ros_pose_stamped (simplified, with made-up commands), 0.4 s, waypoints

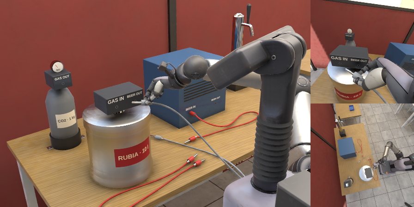R 543 19 308, 16 64 -75, 97 -24 0, 4, tips 15 28 104, 13 51 105, 6 38 53, -8 36 47. Base. Camera -357 484 749, 80 -44 -41, -50 -87 -4
pose: {position: {x: 0.5430, y: 0.0194, z: 0.3084}, orientation: {x: -0.736, y: -0.577, z: -0.278, w: 0.218}}
gripper: {position: 0.0039}
thumb: {thumb_x: 0.0153, thumb_y: 0.0278, thumb_z: 0.1036}
index: {index_x: 0.0131, index_y: 0.0507, index_z: 0.1050}
middle: {middle_x: 0.0057, middle_y: 0.0379, middle_z: 0.0526}
ring: {ring_x: -0.0083, ring_y: 0.0358, ring_z: 0.0466}
base: {forward: 0.0000, left: 0.0000, turn_left: 0.000}

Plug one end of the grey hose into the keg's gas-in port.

pose: {position: {x: 0.5431, y: 0.0155, z: 0.3086}, orientation: {x: -0.736, y: -0.577, z: -0.279, w: 0.220}}
gripper: {position: 0.0000}
thumb: {thumb_x: 0.0170, thumb_y: 0.0524, thumb_z: 0.0925}
index: {index_x: 0.0181, index_y: 0.0265, index_z: 0.0930}
middle: {middle_x: 0.0057, middle_y: 0.0379, middle_z: 0.0525}
base: {forward: -0.0001, left: -0.0015, turn_left: 0.001}
